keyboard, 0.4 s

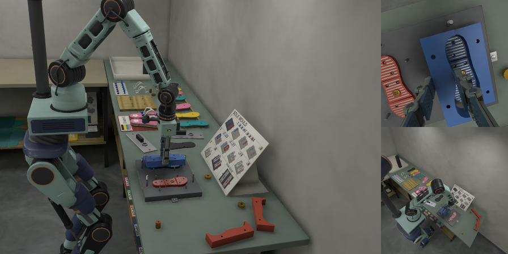R -51 733 1301, -1 100 8, -26 -8 96, 35. Base. Camera 1559, 3 41 91, 100 -8 0

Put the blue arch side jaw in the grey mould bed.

> f6 x11
